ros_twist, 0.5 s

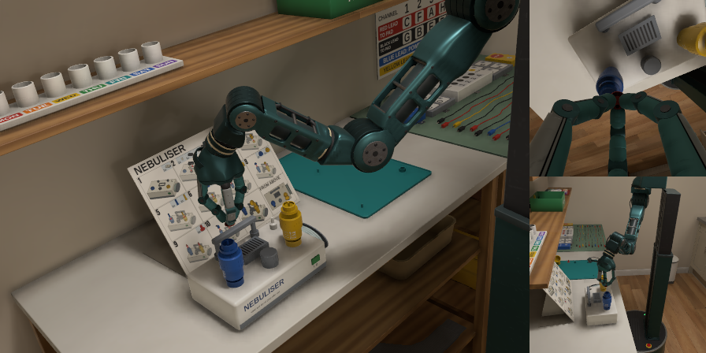R 263 506 235, 0 -1 -100, -71 -71 1, 5, tips 0 -12 152, 10 6 152, -9 5 152. Base. Camera -641 886 827, 78 -41 -47, -52 -84 -13

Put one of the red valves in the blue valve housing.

twist: {linear: {x: -0.016, y: 0.027, z: -0.026}, angular: {x: 0.00, y: 0.00, z: 0.08}}
gripper: {position: 0.000}
thumb: {thumb_x: 0.000, thumb_y: 0.000, thumb_z: 0.000}
index: {index_x: 0.000, index_y: -0.002, index_z: 0.000}
middle: {middle_x: 0.000, middle_y: 0.000, middle_z: 0.000}
cmd_vel: {linear: {x: 0.000, y: 0.000}, angular: {z: 0.000}}
